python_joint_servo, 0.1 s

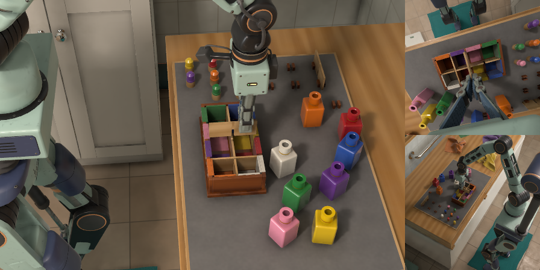R joints 24 32 25 113 -20 39 14, 478 -28 110, 1 0 -100, 0 100 0, 3. Torso joints 416. Base. Camera 333 -857 1037, 5 65 -76, 100 -8 0
arm.servo_j([0.412, 0.556, 0.428, 1.973, -0.355, 0.679, 0.236])
arm.gripper.move(0.003)
torso.move(0.416)
base.move(0.000, 0.000, 0.000)

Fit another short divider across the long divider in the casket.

arm.servo_j([0.411, 0.543, 0.421, 2.001, -0.364, 0.636, 0.245])
arm.gripper.move(0.000)
